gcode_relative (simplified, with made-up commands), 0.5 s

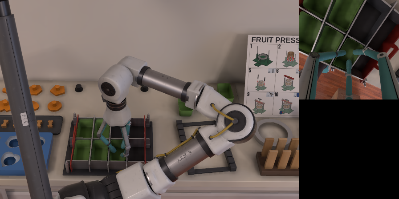R 370 -277 883, -1 -3 -100, -33 -94 3, 24, tips 0 -17 198, 17 9 199, -17 9 199. Base. Camera -563 -7 1980, 69 -27 -67, -34 -94 3

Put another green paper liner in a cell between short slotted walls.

G91 G1 X0.1 Y-0.2 Z0.1 A0.0 B0.0 C0.0 S20.4
M100 (thumb) 0.0 7.6 -0.3
M100 (index) -4.6 -4.8 0.4
M100 (middle) 4.3 -4.7 0.4
